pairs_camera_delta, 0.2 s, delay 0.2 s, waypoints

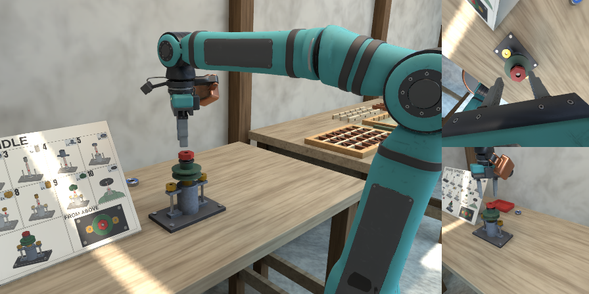R -100 -21 937, 0 95 31, -20 -30 93, 52. Base. Camera 489, 0 -95 -31

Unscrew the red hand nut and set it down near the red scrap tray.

position x=+7 y=+31 z=+17 rotation rx=-0.4 ry=+0.1 rz=+0.2 | base forward=-1 left=+0 turn_left=+0.0
